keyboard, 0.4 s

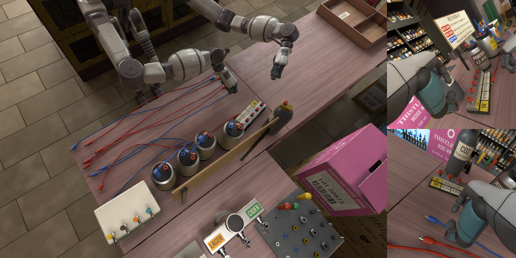R 260 1110 763, 11 99 8, 61 0 -79, 11, tips 25 36 133, 26 80 135, 9 55 93. L 491 990 760, -11 88 -45, 22 47 86, 10, tips 24 -36 133, 26 -80 135, 8 -54 93. Base. Camera 1184, 4 91 40, 100 -4 0

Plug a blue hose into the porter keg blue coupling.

R> d3 f15 w3 i2 e1 j2 L> x1
